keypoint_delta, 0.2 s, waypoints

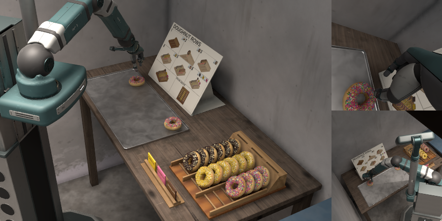R -125 1032 1863, 8 100 2, 35 -5 93, 20, tips 15 22 124, 15 71 126, 6 43 74. Base. Camera 1903, 1 57 82, 100 -1 0

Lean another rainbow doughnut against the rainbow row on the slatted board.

R499532499499501496502500505t500500500i500499500m500500500 B500500500
